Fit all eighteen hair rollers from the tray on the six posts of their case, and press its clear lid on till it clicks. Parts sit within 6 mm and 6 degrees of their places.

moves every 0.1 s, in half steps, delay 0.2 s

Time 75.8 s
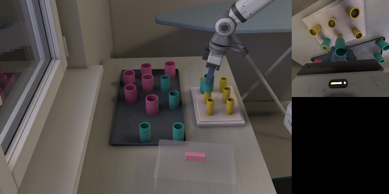C535 R554677523483598505470500405036e632560499

R500542500
R501526498500500500510
R501510498
R500502500
hold
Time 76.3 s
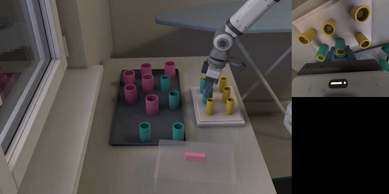C535 R554690523484599505470500405036e623563501

hold
hold
R500472500
R495448496
R476438482500498500500
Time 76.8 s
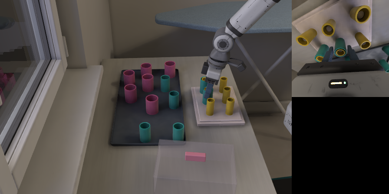C535 R554690523484599505470500405046e623563501

R451448465500494500500
R429466448500488500500
R419484437500484500500
R414496435500482500500
R412500434500482500500
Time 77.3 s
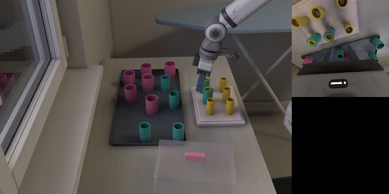C535 R542677514483598504476500403046e625562498

R414500435500482500500
R414502435499482502500
R414500435499480502500
R414500435499480502500
R414506435499482502500
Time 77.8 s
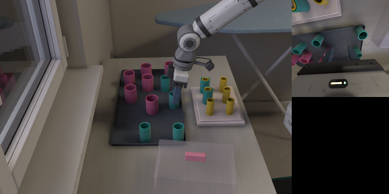C535 R516677494483599501495500400046e605570492

R417512438500484500500
R429520448500488500500
R445528460499494502500
R470528477499498502500
R487524490
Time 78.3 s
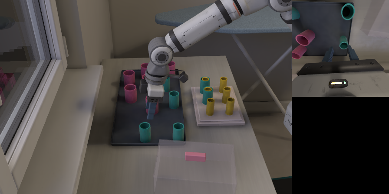C535 R497680480483599499508500400046e591580487

R497516498
R500508500
R500504500
R500502500
hold
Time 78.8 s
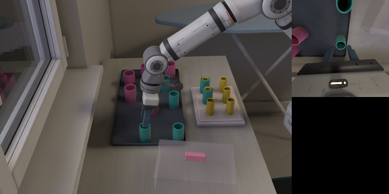C535 R494685477483599499508500400046e586585485

hold
hold
R500508500
R500520497
R500532497
R498538499
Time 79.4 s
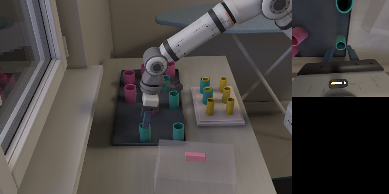C535 R494688477483599499508500400046e585586485

R500532500
R500520500
R500508500
hold
hold
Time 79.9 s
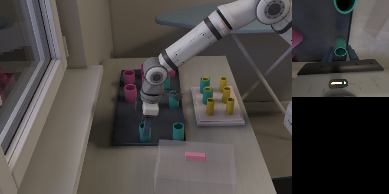C535 R494695477483599499508500400046e583588485

R500498500500500500487
hold
hold
hold
hold
hold
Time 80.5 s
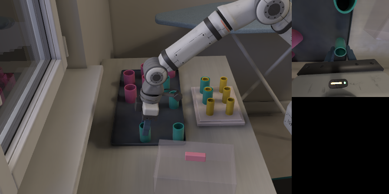C535 R494695477483599499508500400037e583588485

R501482498500500500496
R501462498
R502430501
R508410503
R526402512
R548412522500502500500
